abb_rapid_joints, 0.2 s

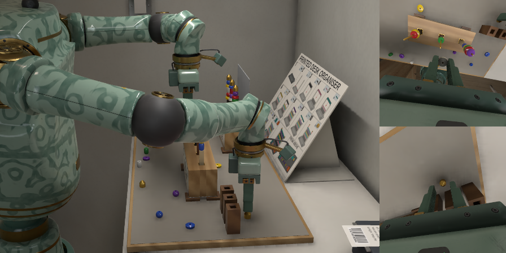R joints 89 30 -97 80 111 -92 89, 554 -173 857, 0 0 -100, -17 -98 0, 31. L joints 98 16 -82 102 131 -120 127, 433 14 1009, 1 0 -100, 0 -100 0, 19. Torso joints 302. Camera 348 -1192 1412, 7 94 -34, 100 -8 -1
T_ROB_R: MoveAbsJ [89.3,30.2,-96.6,80.2,111.2,-92.4,88.7], vmax, fine, tool0;
T_ROB_R: g_MoveTo 31.2;
T_ROB_L: MoveAbsJ [97.9,15.5,-82.4,101.7,131.2,-120.0,127.0], vmax, fine, tool0;
T_ROB_L: g_MoveTo 19.4;
Set_torso [301.5];

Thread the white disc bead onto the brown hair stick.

T_ROB_R: MoveAbsJ [89.2,30.2,-96.6,80.1,111.2,-92.3,88.6], vmax, fine, tool0;
T_ROB_L: MoveAbsJ [101.1,15.8,-81.2,96.8,135.3,-122.7,123.9], vmax, fine, tool0;
T_ROB_L: g_MoveTo 0.0;
